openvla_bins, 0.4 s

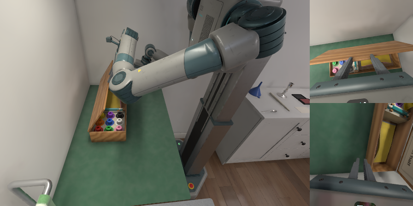R -137 -158 1142, -41 72 56, -90 -23 -36, 16. L -257 -151 886, -51 68 52, -13 -66 74, 70. Camera 1546, 12 -75 -65

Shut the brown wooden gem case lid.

128 128 128 128 128 128 33 143 136 139 127 121 136 129
